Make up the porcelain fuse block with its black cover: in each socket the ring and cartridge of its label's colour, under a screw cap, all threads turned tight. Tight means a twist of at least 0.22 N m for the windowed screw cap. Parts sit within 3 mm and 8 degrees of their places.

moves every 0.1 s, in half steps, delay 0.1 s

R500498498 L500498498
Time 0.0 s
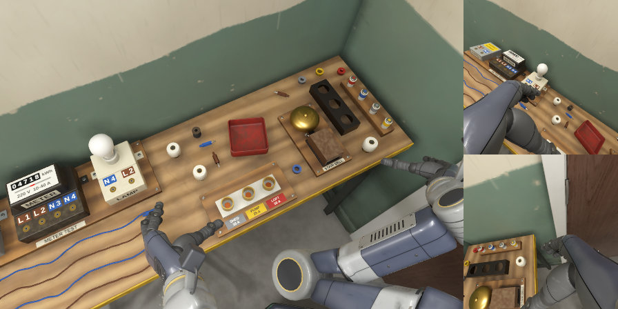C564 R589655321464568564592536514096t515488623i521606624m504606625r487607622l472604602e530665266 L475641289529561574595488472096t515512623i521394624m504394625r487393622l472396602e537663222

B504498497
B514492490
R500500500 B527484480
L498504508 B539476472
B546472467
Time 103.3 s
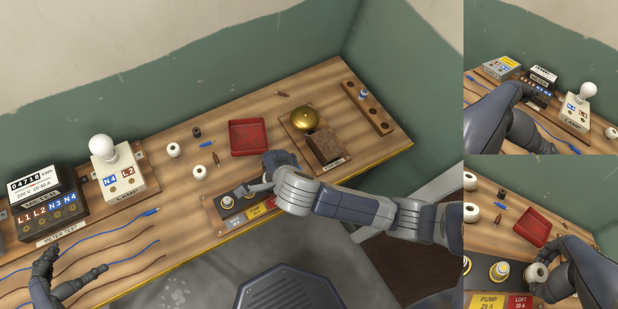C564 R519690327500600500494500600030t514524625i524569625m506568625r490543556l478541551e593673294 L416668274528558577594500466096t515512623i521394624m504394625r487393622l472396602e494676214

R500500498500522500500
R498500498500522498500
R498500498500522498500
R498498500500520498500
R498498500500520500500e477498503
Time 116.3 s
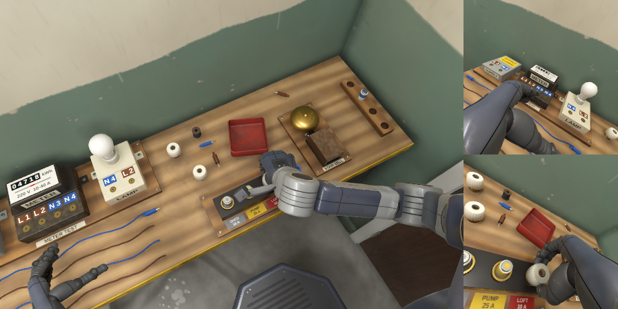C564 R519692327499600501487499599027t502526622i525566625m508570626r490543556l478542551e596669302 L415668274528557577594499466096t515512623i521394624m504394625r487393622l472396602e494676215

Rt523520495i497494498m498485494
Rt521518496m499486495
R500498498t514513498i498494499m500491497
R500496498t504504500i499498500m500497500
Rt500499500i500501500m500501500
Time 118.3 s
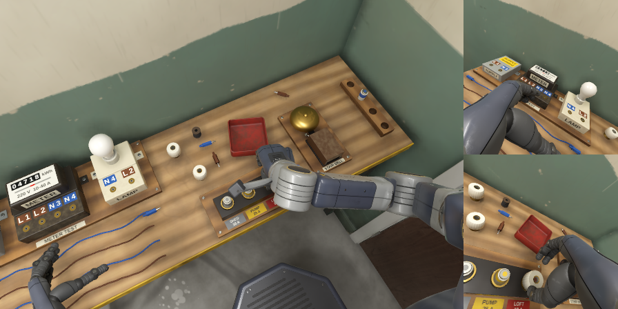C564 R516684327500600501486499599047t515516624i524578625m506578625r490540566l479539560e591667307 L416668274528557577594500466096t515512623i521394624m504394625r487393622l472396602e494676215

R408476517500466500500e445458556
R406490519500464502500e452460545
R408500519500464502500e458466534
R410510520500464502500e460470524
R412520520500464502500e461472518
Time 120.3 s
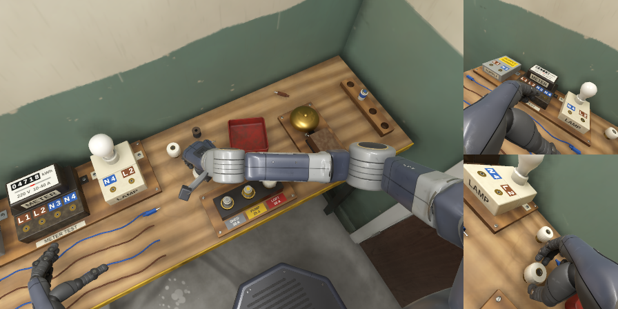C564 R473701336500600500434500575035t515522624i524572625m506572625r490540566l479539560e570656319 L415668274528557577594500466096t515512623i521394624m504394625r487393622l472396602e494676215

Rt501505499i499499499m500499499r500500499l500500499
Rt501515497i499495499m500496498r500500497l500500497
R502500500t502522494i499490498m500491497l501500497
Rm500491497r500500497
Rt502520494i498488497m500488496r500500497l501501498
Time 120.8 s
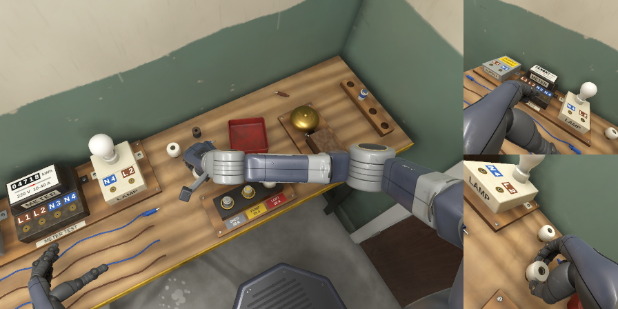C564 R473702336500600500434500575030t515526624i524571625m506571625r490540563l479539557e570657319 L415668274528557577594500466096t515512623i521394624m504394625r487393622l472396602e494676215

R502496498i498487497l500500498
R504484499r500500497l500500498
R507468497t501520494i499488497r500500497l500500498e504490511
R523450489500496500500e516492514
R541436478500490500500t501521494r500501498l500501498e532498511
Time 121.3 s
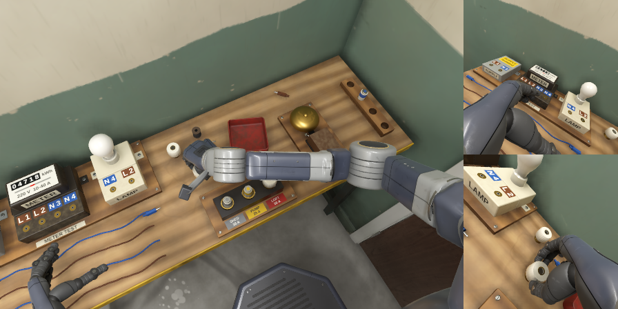C564 R473699336500600500434500575030t516525624i524570625m506570625r491540559l479540554e570656320 L415668274528557577594500466096t515512623i521394624m504394625r487393622l472396602e494676215

R560432468500484500500
R573434462500482500500
R585440457500480500500r499501499l500501498
R590450454500480498500e568514488
R585468455498482498500e567516482
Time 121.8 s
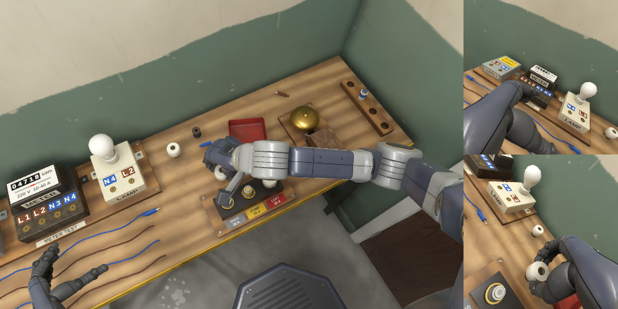C564 R492680327499600501423499564030t515525624i524570625m506570625r490541557l478541552e583658320 L415668274528557577594500466096t515512623i521394624m504394625r487393622l472396602e494676215

R576486459498484498500m500490497r500501499e564520471
R553508470498490500500e550522468
R528520483500488500500e536514473
R511516494500454498500e540492502
R504506499500418498500e544464534
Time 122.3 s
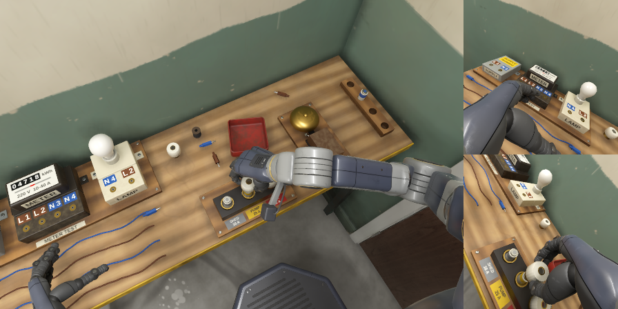C564 R506680319500600501414499550030t515525624i525570625m506570625r490542556l478541551e598663313 L416668274528557577594500466096t515512623i521394624m504394625r487393622l472396602e494676215

R504502501500402500500
R504500501498398500500
R503498503498398500500
R500496502500398502500
R498496500500398502500
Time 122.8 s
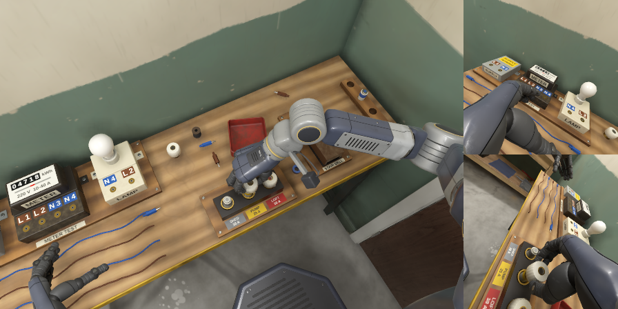C564 R507681320501600500404501471030t515525624i525570625m506570625r490542556l478541551e604650326 L416668274528557577594500466096t515512623i521394624m504394625r487393622l472396602e494676215

R500496500500396502500
R500498500500396502500
R500498500500404500500
R500498498500440500500
R500498498
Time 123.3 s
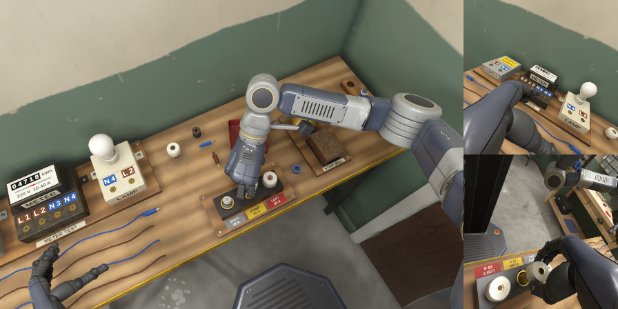C564 R506681320500600500473500404030t515525624i525570625m506570625r490542556l478541551e586639336 L415668274528557577594500466096t515512623i521394624m504394625r487393622l472396602e494676215

hold
hold
hold
hold
R498510500e497496503
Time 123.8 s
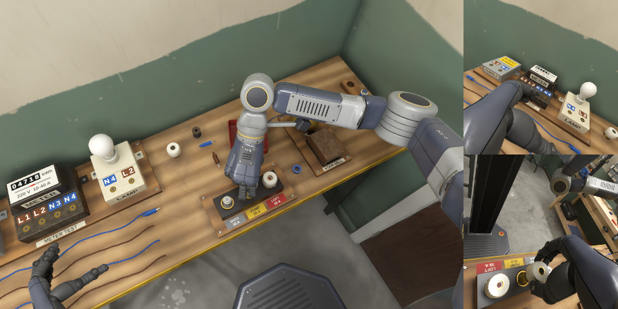C564 R506681320500600500476500403030t515525624i525570625m506570625r490542556l478541551e583638337 L416668274528557577594500466096t515512623i521394624m504394625r487393622l472396602e494676215

R498520500502500498500
R500522498
R502522498
R504528499t503521494r500501500
R502526498
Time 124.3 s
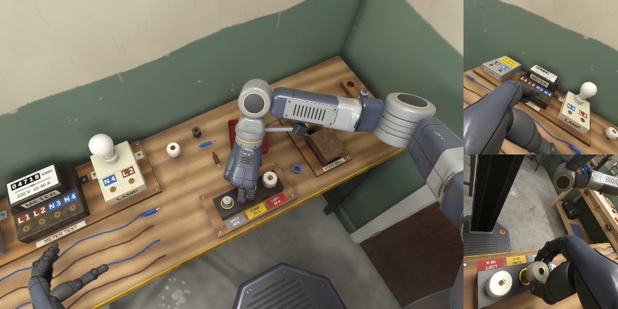C564 R506686320500600501476501403030t515525624i525570625m506570625r490542556l478541551e583638336 L415668274528557577594500466096t515512623i521394624m504394625r487393622l472396602e494676215

R502518498
R502514498500506500500
R502508498500540500500
R502504498502578500500e569534476
R502504498502596500500
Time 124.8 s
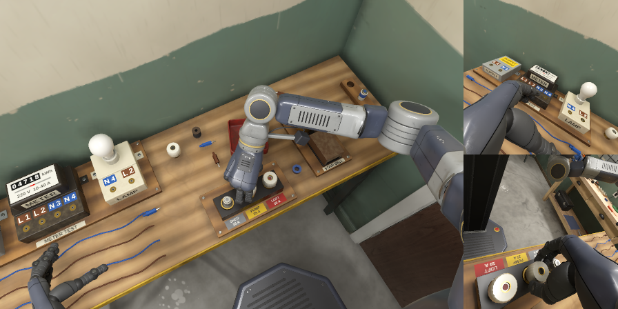C564 R506690320501600501457501410030t516525624i525570625m507570625r490543556l478541551e586642334 L415668274528557577594500466096t515512623i521394624m504394625r487393622l472396602e494676215

R502504498500598500500
R502504498500600500500e565542453
R502504498500600500500
R500502498500600500500
R500502498500600500500
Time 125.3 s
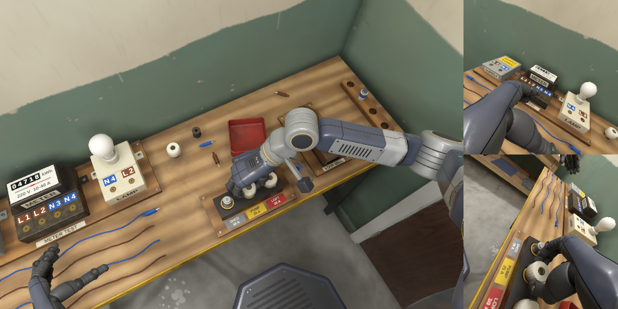C564 R506690320502600500402502478030t516525624i525570625m507570625r490543556l478541551e604653323 L416668274528557577594500466096t515512623i521394624m504394625r487393622l472396602e494676215

R500502498500600500500
R498502498500600500500
R498502498502600500500
R498502498502600500500
R500502500500600500500e429518479
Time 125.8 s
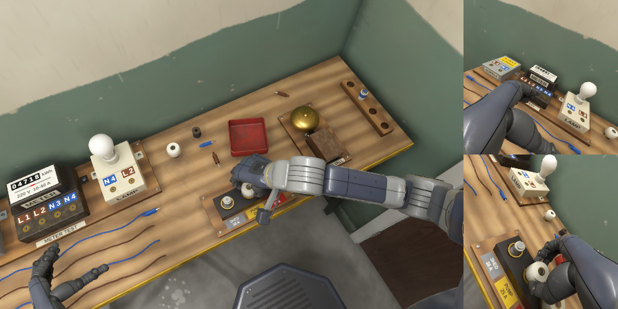C564 R506690320501600499424501565030t515525624i525569625m506570625r490543556l478541551e600667305 L416668274528558577594500466096t515512623i521394624m504394625r487393622l472396602e494676215

R500502500500600500500
R500502500500600500500
R500502500500596500500e412484518
R500500500500570498500
R498500500500540500500e460496496
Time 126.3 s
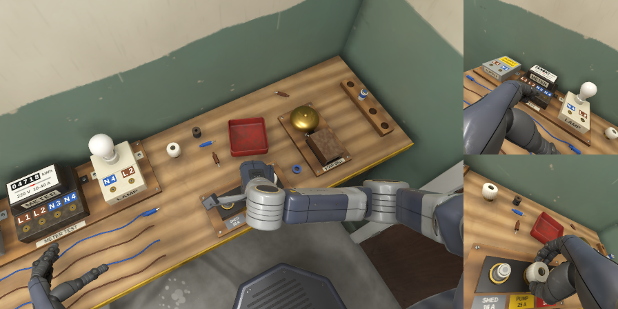C564 R505690320500600498501502600030t515525624i524569625m506570625r490543556l478541551e579668304 L415668274528557577594500466096t515512623i521394624m504394625r487393622l472396602e494676215

R498498500500526502500e472510467
R498498500502522502500t505522493i498490498e473520437
R498500500502522500500e472520422
R500500500500522500500e471514426
R500500500500522500500e471508436
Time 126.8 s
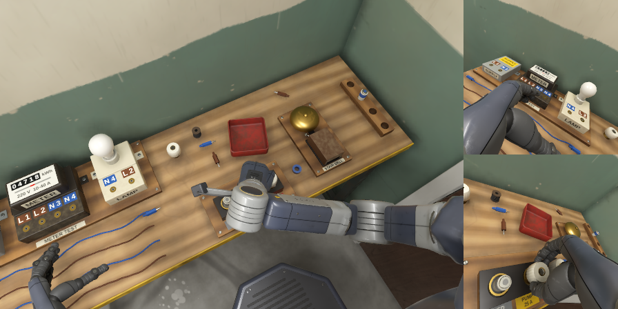C564 R505690320499600499523501597030t514525624i524569625m506570625r490543556l478541551e571671293 L416668274528557577594500466096t515512623i521394624m504394625r487393622l472396602e494676215

R500500502500522500500e469504444
R502500500500520500500t504516496i499493498m500493498e473500453
R502502500500512500500t501505499i500498499m500498499
R500502500500500500500t500499500i500501500m500501500
R502500500500488500500t500498500i500502500m500502500
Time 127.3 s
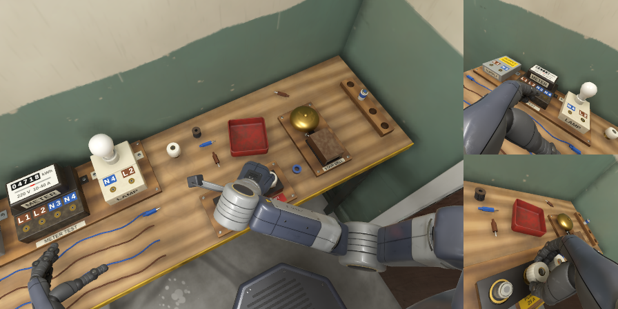C564 R505690320500600498539502592031t514524624i524570625m506570625r490543556l478541551e564672280 L415668274528557577594500466096t515512623i521394624m504394625r487393622l472396602e494676215

R502500500500470500500t500497500i500504500m500504500
R502498498500436502500t500497500i500504500
R504496499500408502500
R506496499502396500500t500498500r500499502l500499501
R504496499502394500500l500499503
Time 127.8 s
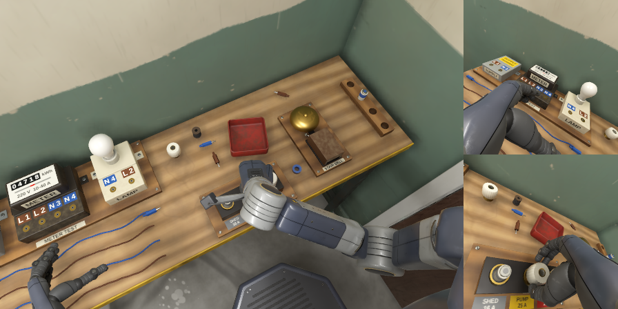C564 R505690320500600498485502599040t514520624i524574625m506574625r490543556l478541551e575675278 L415668274528557577594500466096t515512623i521394624m504394625r487393622l472396602e494676215

R504496499500394502500r500498506l500499503
R502498498500394502500r500500504l501499506
R502498500502394502500t501500500r500499503
R502498500502392502500r500500502l500500503
R502498500502392502500r500500502l500500502
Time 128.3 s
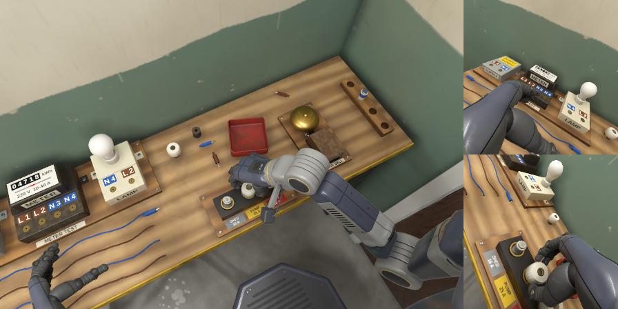C564 R506690320501600499409501542040t515519624i524574625m506575625r490541562l479540557e586676274 L415668274528557577594500466096t515512623i521394624m504394625r487393622l472396602e494676215

R502500500500392500500r500500502
R502500500500392500500r500500502
R502498498500392502500r500500502l500500501e443480566
R502498498500394502500
R500498498500398500500r500499501
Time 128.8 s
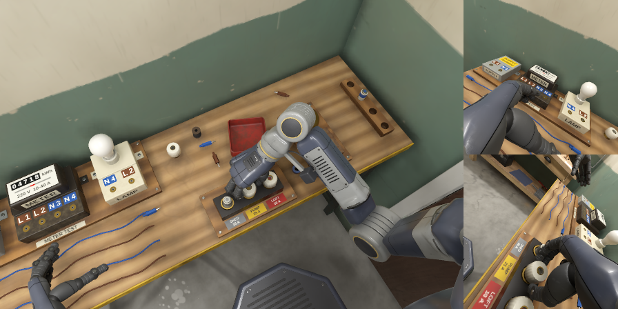C564 R506690320500600500416500445040t515519624i524574625m506575625r490541565l478540559e574673287 L415668274528557577594500466096t515512623i521394624m504394625r487393622l472396602e494676215

R502498498500414500500
R500498498500428500500e486468565
R500498498500436500500e509464582
R502500500500432500500e515450593
R504502499500422500500e504436595
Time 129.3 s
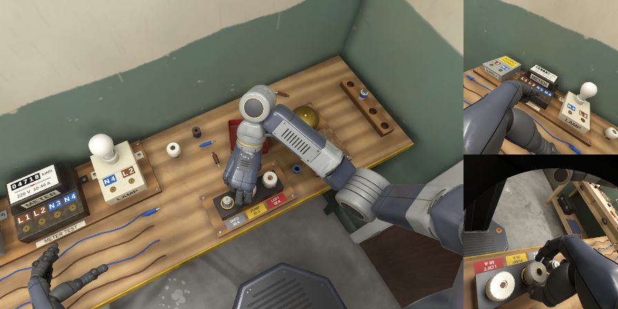C564 R505689320500600500476501403041t515519624i524574625m506575625r490540566l478540559e567664306 L415668274528557577594500466096t515512623i521394624m504394625r487393622l472396602e494676215

R502500498500414500500e489420592
R502500498498406500500e470406582
R502500498498398500500e456398564
R503500497500394500500e445400546
R503500497500406500500t500505500i499496500m500495500e448418526
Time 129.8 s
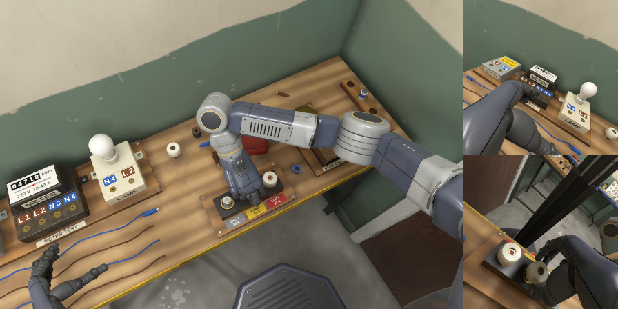C564 R505690320500600500559500419041t515519624i524574625m506575625r490540566l478540559e562642329 L415668274528557577594500466096t515512623i521394624m504394625r487393622l472396602e494676215

R502500498498444500500t500509500m500491500e469450510
R502500498498480500500t500504500i500496500m500496500
Rt500499500i500501500m500502500
Rt500505499i500497500m500497499
Rt501514497i499493499m500493498r500500498l501500498
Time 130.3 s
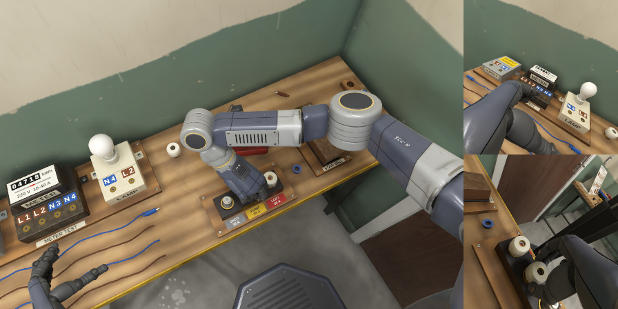C564 R505690320500600500583500445035t515522624i524572625m506572625r490540566l478540559e555630332 L415668274528557577594500466096t515512623i521394624m504394625r487393622l472396602e494676215

Rt502522494i499489497m500488496r500500497
R502498498500514500500l501500497e507494506
R504500499500554502500t501517496i499491498m500490497r500500497
R504500499502592502500t501514497i499493499m499491498r500500497l500500498e558524516
R502498498500608500500l500500498
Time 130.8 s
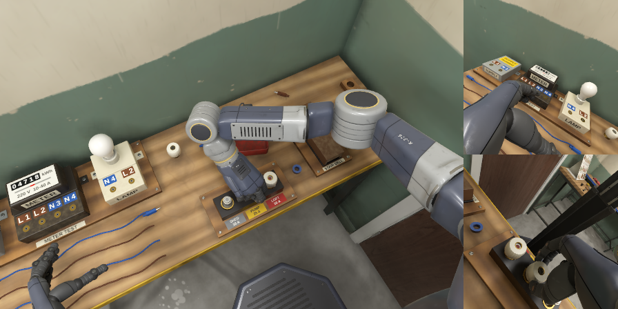C564 R505690320500600500566500424031t515525624i524570625m507571625r491540562l479540556e558631333 L415668274528557577594500466096t515512623i521394624m504394625r487393622l472396602e494676215

R502500498500610500500r500500497l500500498
R502500498500610500500l500501498e597548496
R502500498500610500500r500501497l500501498
R502500498500610500500t501515496l500501498e600552472
R500500498500610500500l500501498
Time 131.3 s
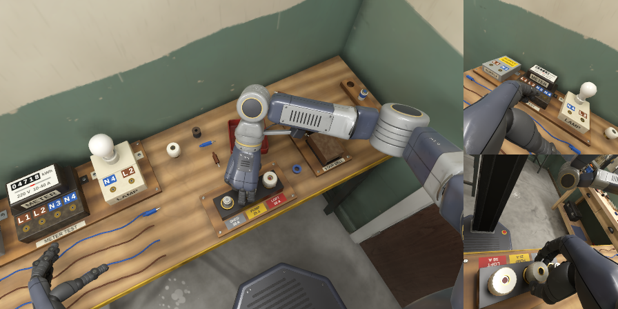C564 R506690320500600500469500405031t515525624i524570625m506571625r491540558l479541553e582643333 L416668274528557577594500466096t515512623i521394624m504394625r487393622l472396602e494676215

R500500498500610500500r499501499
R500500498500610500500l500501499e573554438
R500500498500610500500t501517496i499492498r499501499
R500500498500610500500t501519495i498491498m500490497r500502499
R500500498500610500500t502522494i498490498m500489496
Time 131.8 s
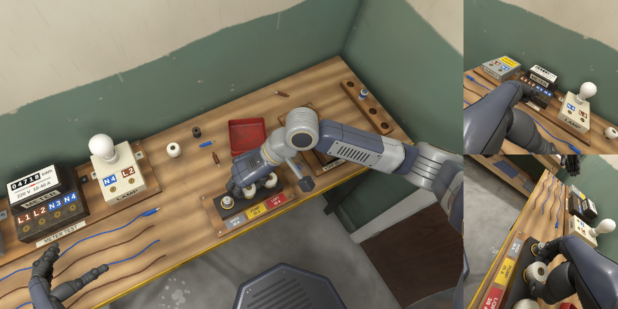C564 R506690320501600500403500478031t515525624i524570625m506570625r490541556l478542551e603658319 L416668274528557577594500466096t515512623i521394624m504394625r487393622l472396602e494676215

R500500500500610500500
R500500500500610500500
R500500500502610498500
R500500500500608498500e435514480
R502500500500606498500
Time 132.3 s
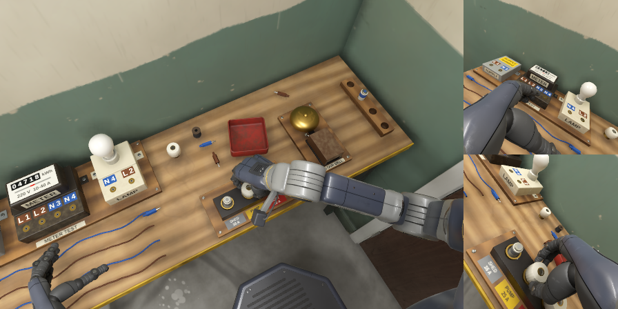C564 R506690320499600499430500572030t515524624i523569625m506570625r490543556l478542551e597672296 L416668274528557577594500466096t515512623i521394624m504394625r487393622l472396602e494676215

R502500500500608498500
R502500500502602498500e407478542
R500498500502572498500
R502498500500540498500
R502498500498526498500
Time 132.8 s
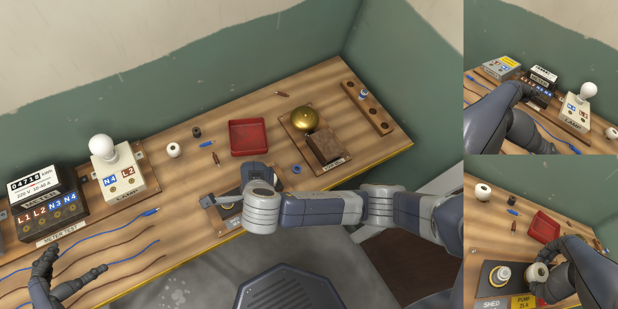C564 R505690320499600500505500600030t514524624i523569625m506570625r490543556l478542551e578669302 L415668274528557577594500466096t515512623i521394624m504394625r487393622l472396602e494676215

R498496500500524500500e469508465
R500496500500522500500t503520494i499492498m500491497e468522428
R502498500500522500500t505518495i500494498m500492497e471518424
R502498500500524498500t505521494i499493498m500490497e469510434
R502498500500524498500t505523494i499492498e468504440
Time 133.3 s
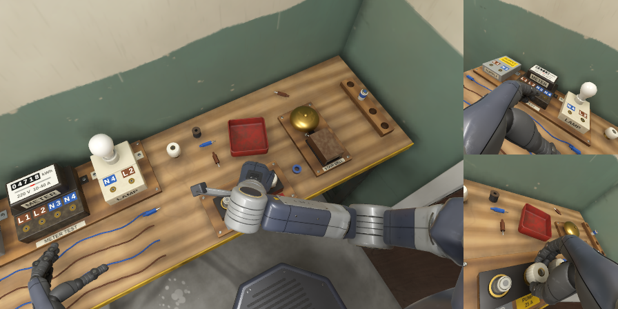C564 R505690320499600500527501596030t514524624i524569625m506570625r490543556l478542551e570671291 L415668274528557577594500466096t515512623i521394624m504394625r487393622l472396602e494676215

R502498500500522500500t504521494i499492498e470502447
R504500501500514500500t501509498i500497499m500496499e481500463
Rt500499500i500501500m500501500
R502498500502492500500t500498500i500502500m500502500
R502500498500478500500t500497500i500503500m500503500
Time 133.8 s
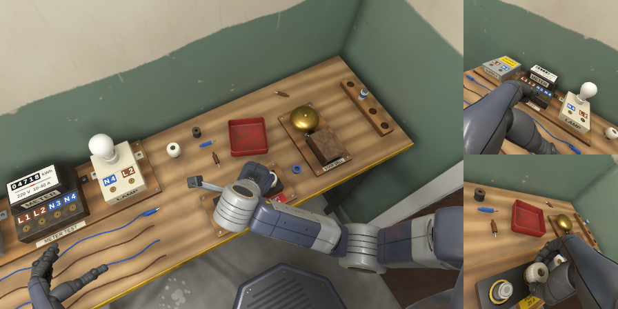C564 R505690320500600500538500592033t514522624i524570625m506571625r490543556l478542551e564672279 L415668274528557577594500466096t515512623i521394624m504394625r487393622l472396602e494676215

R504500499500450500500t500497500i500504500m500504500
R504500499500418500500i500502500m500502500
R504500499500398500500i500501500
R505498497500394502500i500501500r500498503l500500502
R502498498500396502500t501499500r500498506l501498505
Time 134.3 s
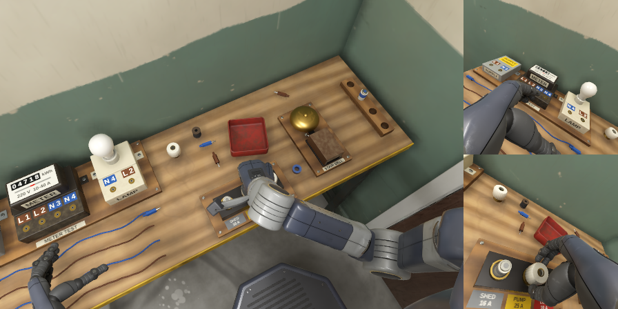C564 R505691320501600499473501596040t514519624i524573625m506574625r490543556l478542551e578675277 L415668274528557577594500466096t515512623i521394624m504394625r487393622l472396602e494676215

R502498498502398502500r500500505l500499503
R502500500502398502500t501500500r500499503l501498505
R502500500500398500500m500501500r500500502l500499504
R502500500500396500500r500500502l501498503
R502498500500394502500r500500502l500500502
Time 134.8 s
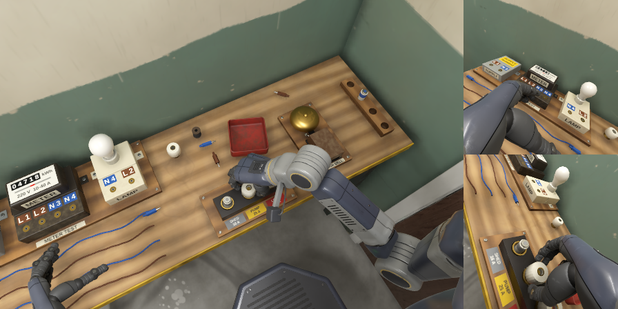C564 R506691320501600500406501534041t515519624i524574625m506575625r490541562l479539558e586676273 L415668274528557577594500466096t515512623i521394624m504394625r487393622l472396602e494676215

R502498498500394502500r500500502l500500501
R502498498500392500500r500500502l500500501
R502498498500392500500r500500502
R502498498500392500500
R502498500500404500500r500499501
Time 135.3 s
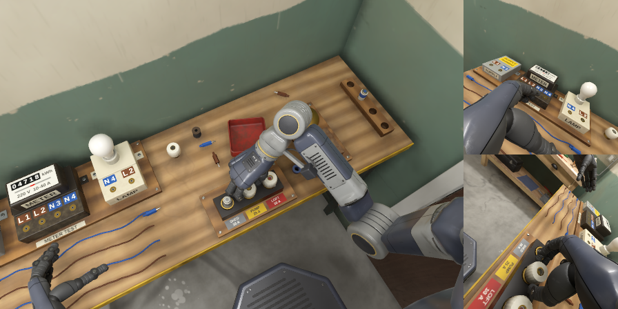C564 R506690320500600500415500447041t515519624i524574625m506575625r490541565l478539559e573673289 L415668274528557577594500466096t515512623i521394624m504394625r487393622l472396602e494676215

R500498500500422502500
R500498498500434502500e491470561
R500498498502438500500e512462580
R502500498502432500500e511448592
R502502498500424500500e501436592
